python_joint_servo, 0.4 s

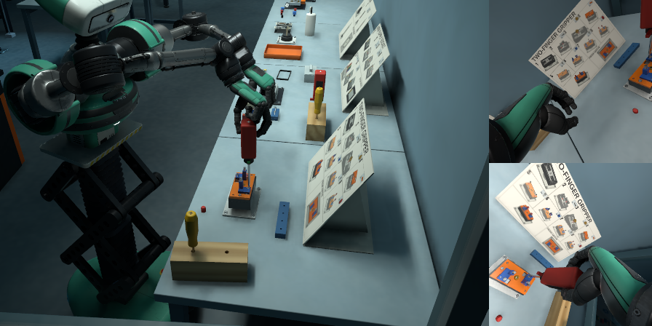R joints 124 10 -108 87 -98 77 -125, 524 34 275, 4 -34 -94, 96 28 -6, 37, tips 11 18 124, 22 69 124, 7 71 125, -10 43 56, -21 37 54. L joints 80 88 -70 130 68 -68 46, 440 298 208, 1 0 -100, -100 1 -1, 11, tips 15 -35 125, 24 -63 126, 7 -58 125, -10 -41 61, -21 -39 55. Torso joints 297. Base. Camera 975 -943 883, -36 75 -55, 90 43 0
right.servo_j([2.167, 0.168, -1.879, 1.525, -1.712, 1.338, -2.183])
right.gripper.move(0.037)
right.move_thumb(0.011, 0.018, 0.124)
right.move_index(0.022, 0.069, 0.124)
right.move_middle(0.007, 0.071, 0.125)
right.move_ring(-0.010, 0.043, 0.056)
right.move_little(-0.021, 0.037, 0.054)
left.servo_j([1.405, 1.528, -1.217, 2.262, 1.186, -1.182, 0.798])
left.gripper.move(0.011)
left.move_thumb(0.015, -0.035, 0.125)
left.move_index(0.024, -0.063, 0.126)
left.move_middle(0.007, -0.058, 0.125)
left.move_ring(-0.010, -0.041, 0.061)
left.move_little(-0.021, -0.039, 0.055)
torso.move(0.297)
base.move(0.000, 0.000, 0.000)

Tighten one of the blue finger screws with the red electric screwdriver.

right.servo_j([2.162, 0.167, -1.883, 1.525, -1.712, 1.335, -2.182])
right.gripper.move(0.022)
right.move_thumb(0.014, 0.035, 0.121)
right.move_index(0.022, 0.063, 0.123)
right.move_middle(0.006, 0.061, 0.123)
right.move_ring(-0.011, 0.043, 0.056)
right.move_little(-0.020, 0.038, 0.055)
left.servo_j([1.405, 1.526, -1.217, 2.259, 1.186, -1.183, 0.797])
left.gripper.move(0.010)
left.move_middle(0.007, -0.057, 0.125)
